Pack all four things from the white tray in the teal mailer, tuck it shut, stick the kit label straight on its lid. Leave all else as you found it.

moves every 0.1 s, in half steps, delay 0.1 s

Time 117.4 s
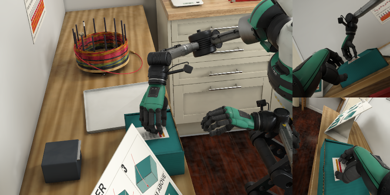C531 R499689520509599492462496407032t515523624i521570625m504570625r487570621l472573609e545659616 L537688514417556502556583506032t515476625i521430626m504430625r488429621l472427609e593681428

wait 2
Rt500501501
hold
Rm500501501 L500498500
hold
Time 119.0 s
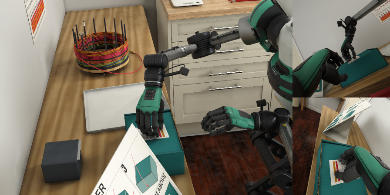C531 R495689517509599492463496407030t516524625i521570625m505567625r487570621l472573609e543659612 L537688514417556502556583506032t515476625i521430626m504430625r488429621l472427609e593681428

R474506482t499501499
R474506480m499507502
R476508484
R486508490m499508502
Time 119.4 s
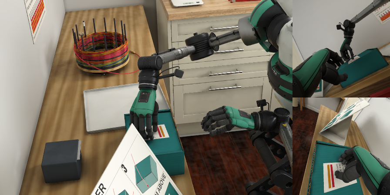C531 R491689513509599492463496407030t515524624i521570625m504568625r487570621l472573609e541658607 L537688514417556502556583506032t515476625i521430626m504430625r488429621l472427609e593681428

R492508496t500499500
hold
Rm500508503
Rt500500501m500508503
R498490500t500493501i500506500m500516502r500506500l500506500 L490512508500498498500
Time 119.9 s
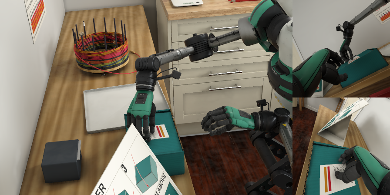C531 R489689512509599491463495407031t515524624i521570625m504569625r487570621l472573609e540658605 L537688514417556502556583506032t515476625i521430626m504430625r488429621l472427609e593681428

R498462502t500485500i500512500m500522501r500512500l501509500 L474532524498496494500
R500438518496506496500t500482500i500516500m500523499r500514500l500516499 L456552538494492488500
R506430550490518494500t500485500i500515500m500510499r500515500l501512499 L444564548492490484500e468536570
R512444580484528490500m500502499e530490584 L440556544492490486500e466526562
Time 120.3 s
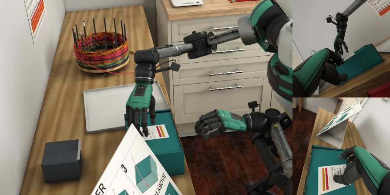C531 R489681514510599490460495409065t515508625i521584626m504593626r487583622l472586609e540656606 L531696518421561497560579506032t515476625i521430626m504430625r488429621l472427609e590685434

R514458592482534490500m500497500 L438534526e470510540
R512468594480536488500l500501500 L444512508498498496500e480496514
R514472592480534488500l500502500 L454504496e484492502
R514472594480534488500l499502499 L464500496
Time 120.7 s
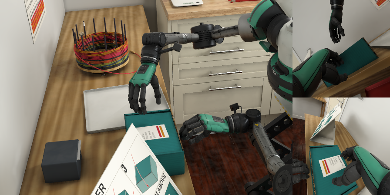C531 R492672531513596474439487422074t515502625i521590626m504591625r487591622l473591609e547655623 L519702523424565492564576507032t515476625i521430626m504430625r488429621l472427609e585688442

R514474594482534488500 L470500496
R514472596482534488500 L470498498
R514472594482534488500 L470498498
R514474588482532490500 L470500496
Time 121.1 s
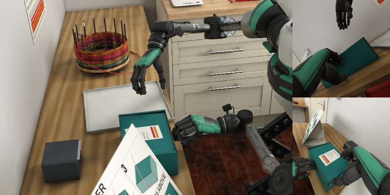C531 R494666550511591459421483441073t515502625i521591625m504591625r487591622l473589609e562653640 L513702522424565492565576507031t515476625i521430626m504430625r488429621l472427609e582687442

R512478574484528490500 L472500498
R508484552488520492500 L478500498m499500500
hold
R500500506
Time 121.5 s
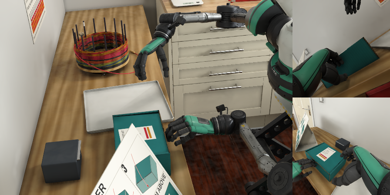C531 R496662563508585448411482457073t515502625i521591625m504591625r487591622l473589609e576646651 L508702521424565493565576507031t515476625i521430626m504430625r488429621l472427609e581686443

hold
R500500500
Lm501499500
hold
hold
L502500500
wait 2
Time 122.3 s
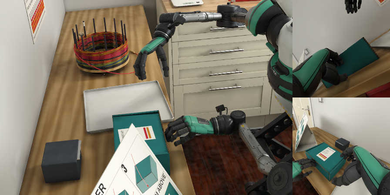C531 R496662563508585448411483457073t515502625i521591625m504591625r487591622l473589609e576645651 L508702521424565493565576507032t515476625i521430626m504430625r488429621l472427609e581686443

hold
L524490500502502496500t500505500i500495500m500495500r500495500l500495500
L550478500504504492500t500511500i500489500m500490500r500489500l500491500e512496484
L570464492506506488500t500515500i500486500m500486500r500486500l500486500e518492470
L572454480508508486500e522486460
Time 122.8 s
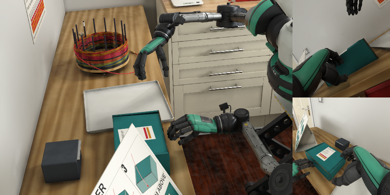C531 R496662563508585448411483457073t515502625i521591625m504591625r487591622l473589609e576645651 L512701521426567494567574507041t515481625i521425626m504425625r488424621l472423609e582686441

L566448468508508484500e526478450
L554446462508506486500e524472448
L530462474506506488500
L510486492504504490500
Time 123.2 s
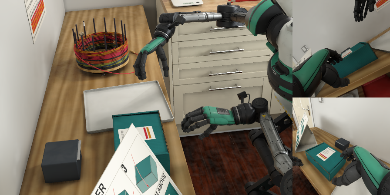C531 R496662563508585448411483457073t515502625i521591625m504591625r487591622l473589609e576645651 L526691517432574502574567507062t515492625i521415626m504415625r488415621l472412609e587682432

hold
hold
hold
hold
